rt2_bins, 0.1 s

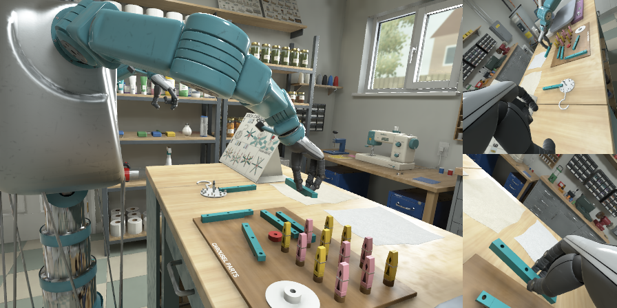R 482 -447 114, 0 1 -100, 94 -35 0, 11, tips 15 35 126, 22 62 128, 3 60 128. L 382 171 276, 0 0 -100, -49 87 0, 36, tips 15 -12 112, 15 -82 113, 6 -44 74. Base. Camera -95 -855 316, 62 76 -19, 78 -62 5

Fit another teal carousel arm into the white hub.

0 128 150 126 129 128 122 255 128 128 128 128 128 128 128 128 128 128 128 128 128 128 128 160 128 128 128 128 128 128 128 128 128 128 128 128
